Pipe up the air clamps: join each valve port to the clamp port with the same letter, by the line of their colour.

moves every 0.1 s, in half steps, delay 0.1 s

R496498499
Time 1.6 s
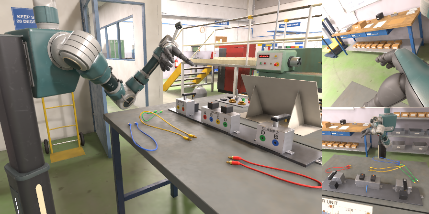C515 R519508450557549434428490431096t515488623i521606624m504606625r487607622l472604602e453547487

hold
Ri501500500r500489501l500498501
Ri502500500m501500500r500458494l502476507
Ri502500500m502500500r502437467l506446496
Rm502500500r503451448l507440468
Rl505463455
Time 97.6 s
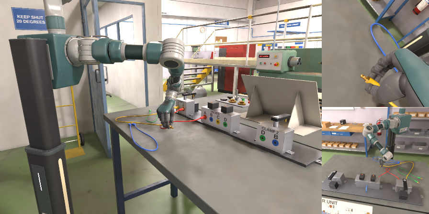C515 R510588504507600494442499418008t519534624i523557625m507556625r490543556l478541552e509499462

R543462494493472481500
R535482495497464482500
R526494495502462486500
R521498493503462488500
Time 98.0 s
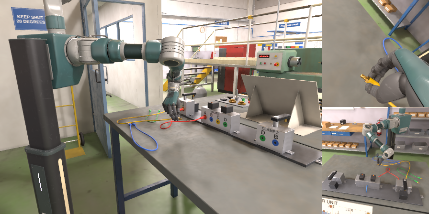C515 R520581503520598494460502408008t520534624i523557625m507556625r490543556l478541552e508498460

R521498493503462490500
R523498494503462490500
R523500492505460491500
R525498493507460490500
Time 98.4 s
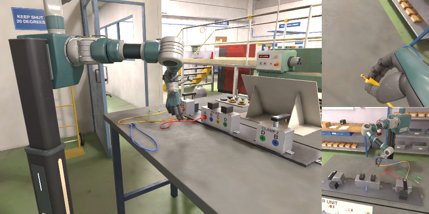C515 R524580502526596501483506402008t520534624i523557625m507555625r490543556l478541552e508498456

R529498492507462490500
R536498491507462491500
R542498491507460491500
R551496489509460492500
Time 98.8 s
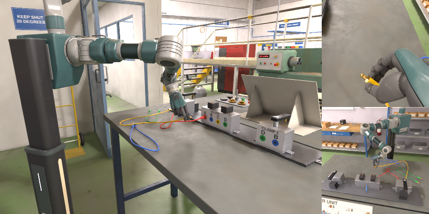C515 R532581501530594515515511402007t520534624i523558625m507555625r490543556l478541552e505497446

R560496488509462492500e477502450
R579498487510464494500e477502456
R595504488510464494500e481506465
R593520493511472499500
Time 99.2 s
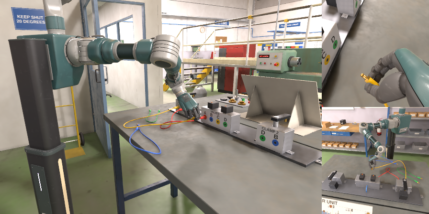C515 R544581499528592527538516409007t521534624i523558625m507555625r490543556l478541552e501498439

R579536502512480503500
R557542510511488505500
R536540512509494505500
R516526509
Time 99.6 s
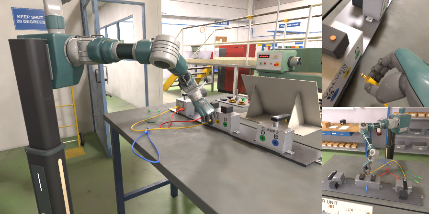C515 R561587499521590538552523418007t521534624i523558625m507555625r490543556l478541552e502498440

hold
hold
hold
hold
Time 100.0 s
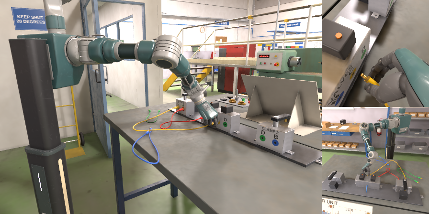C515 R563590501519589540552525419007t521534624i523558625m507555625r490543556l478541552e503498443

hold
hold
hold
hold
R498498501
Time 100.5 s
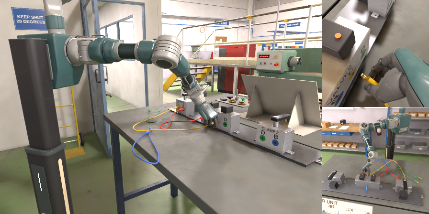C515 R563590501520589540552525419007t521534624i523558625m507555625r490543556l478541552e503498443

R506498510
R513498520
R515498521
R513498514
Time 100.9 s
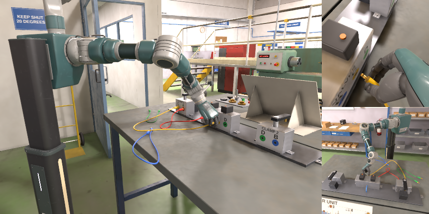C515 R565590503520589540552525419007t521534624i523558625m507555625r490543556l478541552e504498445

R507498504
Rt499527489i498486495l500500499
R498498499
hold
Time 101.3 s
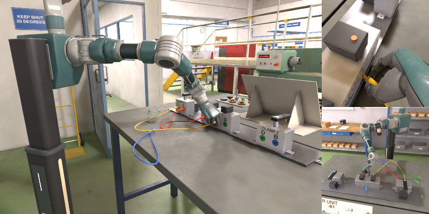C515 R567590504520589540552525419007t521534624i523558625m507555625r490543556l478541551e505498447

R498498499499498502500
R502496499494488507500
R507494498487478511500
R511492499482472512500
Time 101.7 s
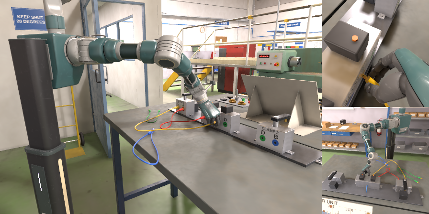C515 R567590504515591539556525421007t521534624i522558625m507555625r490543556l478541551e505498448

R514492502482472512500
R512494503487478511500
R509496505491488510500t499521492i499490496m499493496
R505496504495494505500t500507498i500496499m500497499
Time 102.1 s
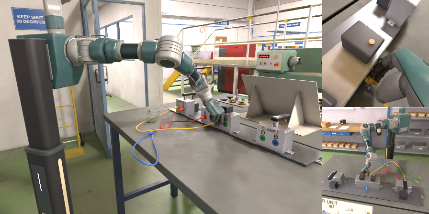C515 R569589504502595531566522428007t520534624i522557625m507555625r490543556l478541551e506498450

Rt501500500i500501500m500501500
R501498504t501499500i500502500m500501500
Rt501499500i500503500m500502500
Rt500499499i500503500m500503500
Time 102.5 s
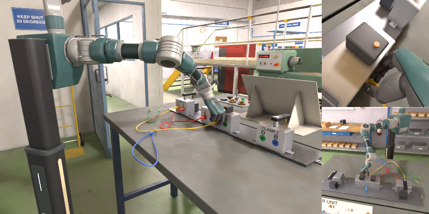C515 R570589504499596528567522429011t520531625i522558625m507556625r490543556l478541551e506498451

Rt500498499i500505500m500503500
hold
R500500500500500500500t500498500i501507501m500504500r500500501l500500501
R498500499502506501500t497499500i502509501m500506500r500499502l501499503
